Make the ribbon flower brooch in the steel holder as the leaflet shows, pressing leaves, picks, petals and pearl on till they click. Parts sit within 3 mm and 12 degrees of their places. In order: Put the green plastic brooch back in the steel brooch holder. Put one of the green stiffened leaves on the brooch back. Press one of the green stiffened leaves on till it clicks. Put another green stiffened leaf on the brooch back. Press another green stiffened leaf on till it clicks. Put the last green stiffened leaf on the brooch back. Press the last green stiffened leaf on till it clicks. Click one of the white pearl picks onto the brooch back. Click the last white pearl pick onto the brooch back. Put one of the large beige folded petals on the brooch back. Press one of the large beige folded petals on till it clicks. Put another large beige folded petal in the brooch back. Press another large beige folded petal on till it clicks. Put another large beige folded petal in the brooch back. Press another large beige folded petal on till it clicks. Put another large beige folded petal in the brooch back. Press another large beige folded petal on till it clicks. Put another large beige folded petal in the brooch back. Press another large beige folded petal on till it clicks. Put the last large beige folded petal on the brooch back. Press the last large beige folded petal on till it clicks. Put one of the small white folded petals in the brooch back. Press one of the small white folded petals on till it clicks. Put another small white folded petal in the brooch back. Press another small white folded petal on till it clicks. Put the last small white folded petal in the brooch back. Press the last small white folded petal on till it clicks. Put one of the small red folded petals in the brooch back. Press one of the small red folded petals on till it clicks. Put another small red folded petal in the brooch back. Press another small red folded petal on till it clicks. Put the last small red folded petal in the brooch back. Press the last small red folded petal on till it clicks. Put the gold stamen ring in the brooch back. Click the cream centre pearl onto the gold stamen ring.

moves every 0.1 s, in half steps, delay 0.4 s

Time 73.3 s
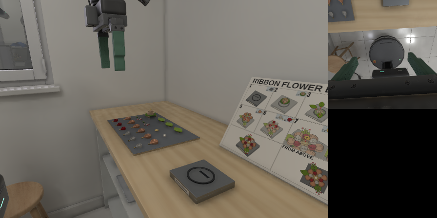C515 R473508361500600500549500413110e402412314

hold
B501504500
B505514499
B511527498
B516539497
B519548496
B521554496
B522556496
R500500500 B522555496
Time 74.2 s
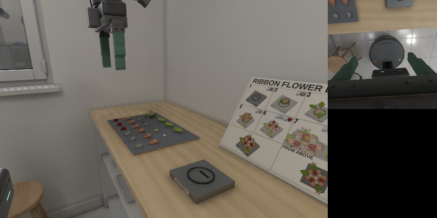C515 R472508368500600500549500413110e401412320

B520550496
B516542497
B512532498
B508520499
hold
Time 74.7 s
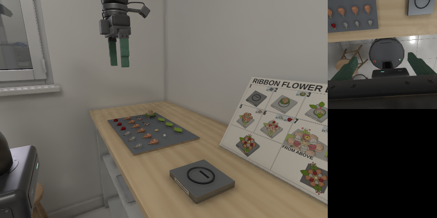C515 R468508399500600500547500412110e397412350

hold
hold
hold
hold
hold
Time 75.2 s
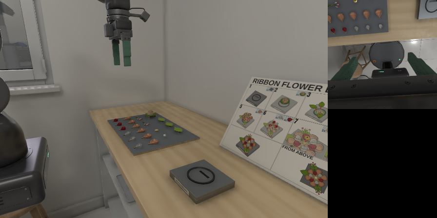C515 R467508411500600500547500412110e395412366

hold
R498502499
R500510500e500510500
R500524500e500526500
R500538500e500538500
R498550499e502542501
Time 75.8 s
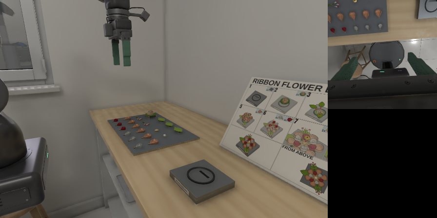C515 R467508411500600500547500412110e395412366

R498552499e503542502
R501544498e502542501
R501540498e500542500
R500538500e498542499
R500540500e498542499
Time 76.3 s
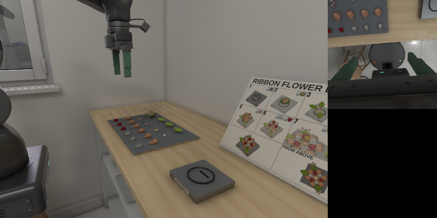C515 R467516411500600500547500412110e396419366

R500540500e500542500
R498538499e498542499
R498528499e496542495
R500514500e496526495
hold
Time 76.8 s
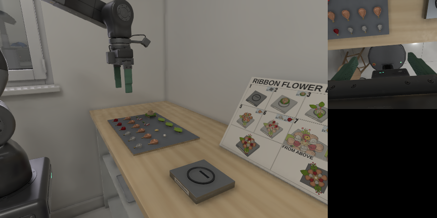C515 R467529411500600500547500412110e396431366

hold
hold
hold
R502500517500498500460
R504500541500496500460
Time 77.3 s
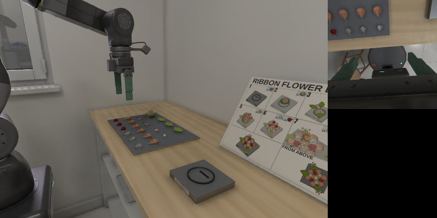C515 R467534411500600500547500412110e395439366

R508500576500492500460
R512500604500486500500
R514500621502482501460
R515500624502478501475
R514500625500474500500
R514502625501470498500
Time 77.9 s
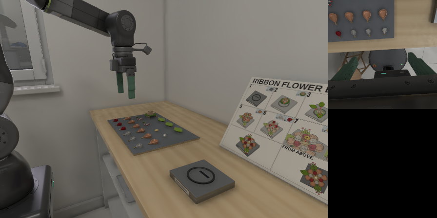C515 R468534420500600499550499413104e399439370

R514516625503468499500
R515532624502468501500
R517550624502468501500
R516562626503468499500
R515568624503470499500
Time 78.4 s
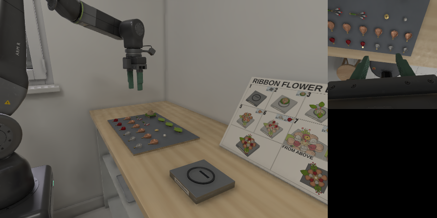C515 R472535453500600499568499427057e411445392

R515568624503474499500
R515568624503480499500
R514568616503484499500
R512568592503488499500
R507564564500492500500
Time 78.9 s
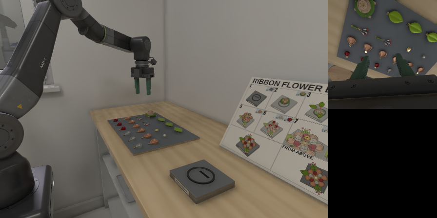C515 R476549488500600499586500449057e421461419

R505550532
R502536508503498499500
R501516498
hold
hold
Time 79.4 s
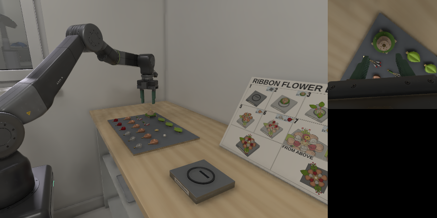C515 R479567516500600499593500462057e427486442

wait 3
R498496495
hold
hold
R499498497
hold
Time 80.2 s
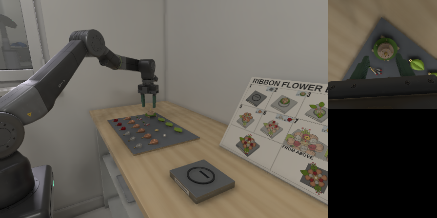C515 R479572517500600500593500463057e428488444

R501500498
R508512498500502500500
R514526499
R513532498500502500500
R504530498
R499524497
R499516497
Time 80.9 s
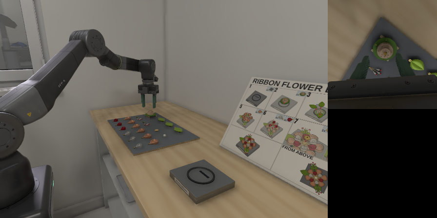C515 R480572517500600500593500463057e429489444

R499508497
R499504497
hold
hold
R499498497500500500473
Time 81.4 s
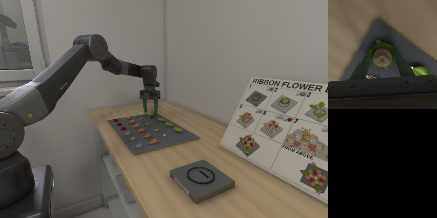C515 R482581517500600500592500462057e430492446

hold
hold
hold
hold
hold
R499496497
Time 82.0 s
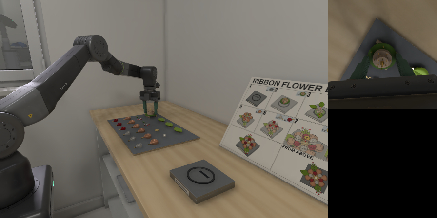C515 R482582517500600500592500462047e430493446

R499490497
R499482497
R499474497
R498468499
R498466499
R499470497
R501482498
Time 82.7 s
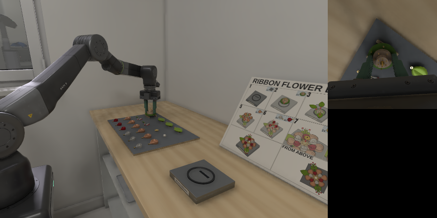C515 R482580517500600500592500462040e430492445

hold
hold
hold
R504498477
R512498454
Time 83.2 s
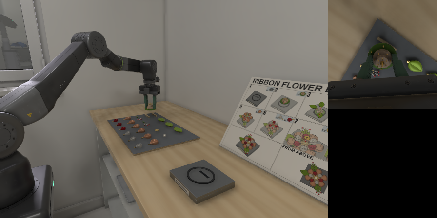C515 R482573517500600500592500462040e429490444

R524496422
R530498395
R535496377
R535496373500500500500
R535498373
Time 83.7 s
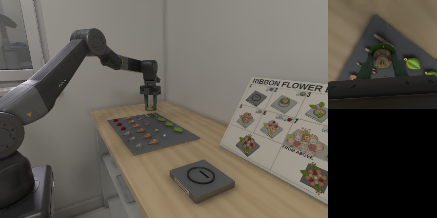C515 R483573513500600500592500461040e430486442

R536498376
R537498374
R537498374500498500500
R537498374
R537498374
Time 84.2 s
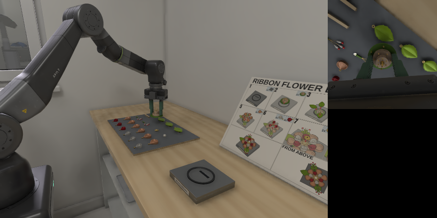C515 R493573481500600500592500462040e434470424

R537498374
R534498375
R534498375
R536498376
R539498375
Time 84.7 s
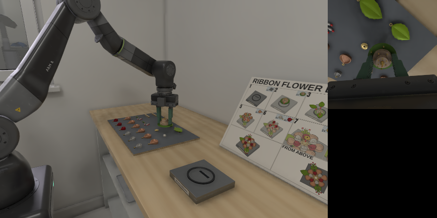C515 R503573447500600501593501463040e438461407

R537498374498498499500
R536498376
R536498376
R536498376
R534500379
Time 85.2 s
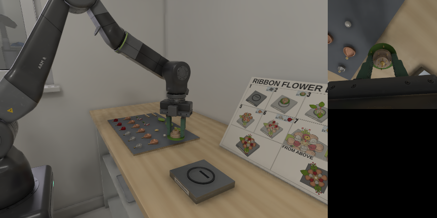C515 R514573413499600501593501463040e444458391

R531504393
R525508415
R514518451
R505522480
R500516496
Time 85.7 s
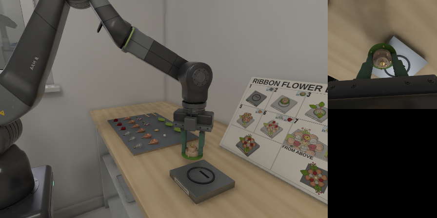C515 R524573379499600501593501463040e450458377

hold
hold
hold
hold
R497498501
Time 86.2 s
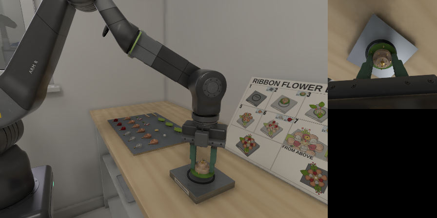C515 R528578367500600500593500463040e456461372

R496498502
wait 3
R497500501
R493504501
R492506498500498500500
R496504500
R497504501
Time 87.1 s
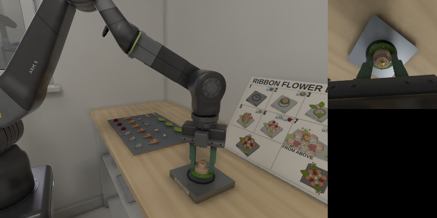C515 R528578367500600500593500463040e455461372

R497504501
R498504499
R498504499
R498508499
R497498501
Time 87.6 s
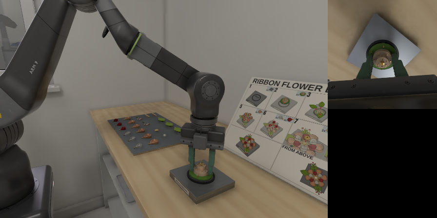C515 R527579367500600500593501464040e456461372

hold
hold
hold
hold
hold
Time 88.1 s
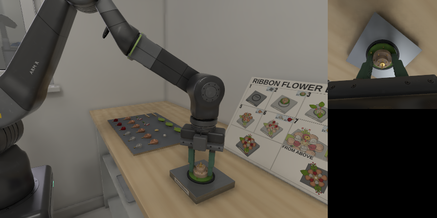C515 R527580367499600500593501464040e456462372

hold
R500496500501504498500
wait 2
R498500499
R497504501
R497506501
R497510501
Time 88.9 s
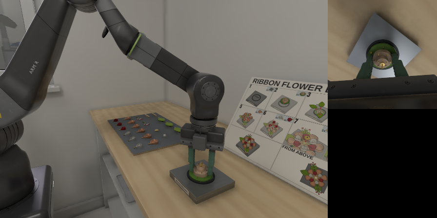C515 R527580367500600501593500462040e456461372

R497498501500500500500
hold
hold
hold
hold
